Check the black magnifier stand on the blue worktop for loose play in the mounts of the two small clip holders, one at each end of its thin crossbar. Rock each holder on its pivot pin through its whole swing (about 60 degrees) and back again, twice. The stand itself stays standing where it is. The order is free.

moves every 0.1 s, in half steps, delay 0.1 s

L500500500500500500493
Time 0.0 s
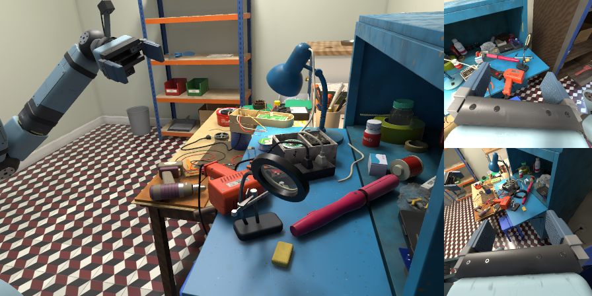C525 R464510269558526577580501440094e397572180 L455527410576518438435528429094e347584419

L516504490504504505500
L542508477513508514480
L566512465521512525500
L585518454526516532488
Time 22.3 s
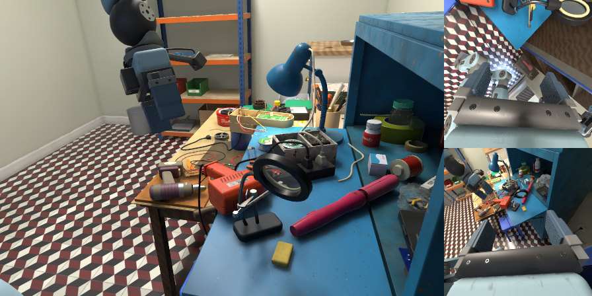C525 R464510269558526577580501440094e397572180 L474545363527586457538450422093e430421426

hold
hold
hold
hold
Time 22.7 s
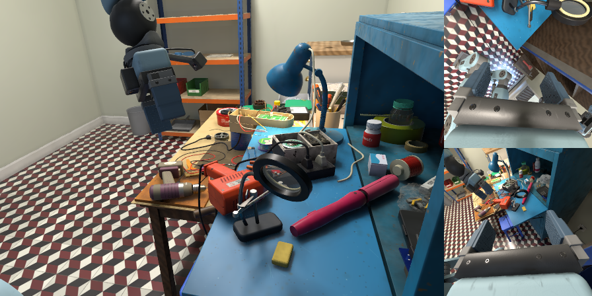C525 R464510269558526577580501440094e397572180 L474546363527586457538450422093e430421426

hold
hold
hold
hold
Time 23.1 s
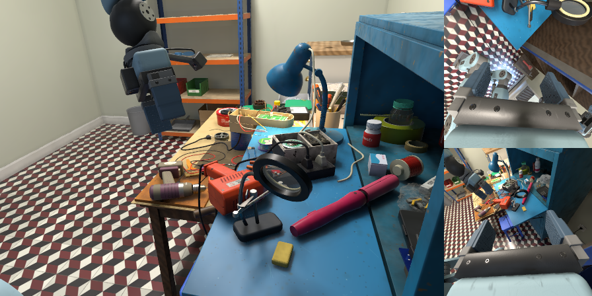C525 R464510269558526577580501440094e397572180 L474546363527586457538450422093e430421426

done
